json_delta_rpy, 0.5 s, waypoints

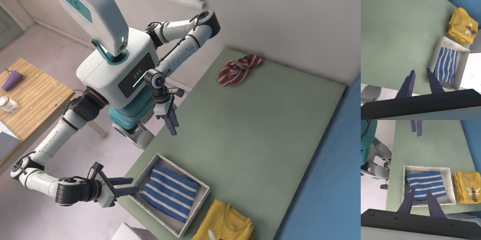R 371 -369 201, 16 44 -88, 98 -17 10, 39. L 362 -80 191, 24 -21 -95, 46 -84 30, 39. Base. Camera 770 -321 1004, -43 30 -85, 80 57 -20

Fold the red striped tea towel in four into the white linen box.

{"right": {"position": {"x": 20.2, "y": 24.0, "z": 20.5}, "rotation": {"roll": 6.3, "pitch": -1.2, "yaw": -0.5}}, "left": {"position": {"x": 7.0, "y": 64.3, "z": -0.8}, "rotation": {"roll": 4.1, "pitch": 0.6, "yaw": -9.1}}, "base": {"forward": -0.2, "left": -0.1, "turn_left": 0.0}}
